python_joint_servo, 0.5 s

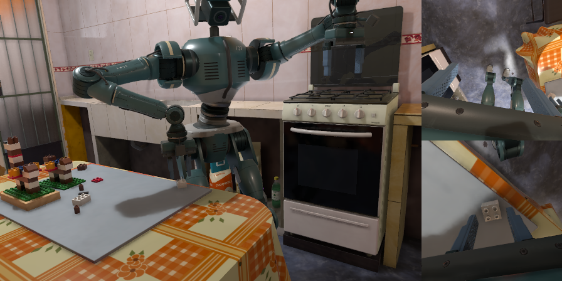R joints 75 70 -114 135 -123 68 78, 267 -257 55, 0 0 -100, 9 100 0, 49. L joints 116 37 -101 81 -71 98 -137, 515 213 373, 0 0 -100, 0 -100 0, 110. Torso joints 392. Base. Camera 1267 -522 411, -91 35 -23, 37 93 -6
right.servo_j([1.307, 1.219, -1.991, 2.350, -2.140, 1.184, 1.361])
right.gripper.move(0.049)
left.servo_j([2.020, 0.649, -1.768, 1.409, -1.232, 1.706, -2.394])
left.gripper.move(0.110)
torso.move(0.392)
base.move(0.000, 0.000, 0.000)

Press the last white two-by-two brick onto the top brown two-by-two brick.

right.servo_j([1.248, 1.183, -2.006, 2.292, -2.197, 1.135, 1.375])
